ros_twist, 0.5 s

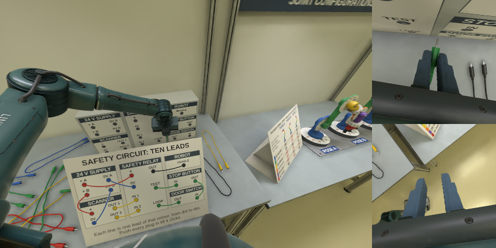R 338 -418 365, 43 0 -90, 1 -100 0, 24. L 588 189 135, 38 13 -91, 30 -95 -1, 11. Base. Head 9 39. Camera 114 14 590, 77 13 -62, 16 -99 0

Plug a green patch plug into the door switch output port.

right_twist: {linear: {x: 0.000, y: 0.000, z: 0.000}, angular: {x: 0.00, y: 0.00, z: 0.00}}
right_gripper: {position: 0.024}
left_twist: {linear: {x: 0.040, y: -0.075, z: -0.138}, angular: {x: 0.04, y: -0.14, z: 0.24}}
left_gripper: {position: 0.000}
cmd_vel: {linear: {x: 0.000, y: 0.000}, angular: {z: 0.000}}
head: {pan: 0.00, tilt: 0.00}
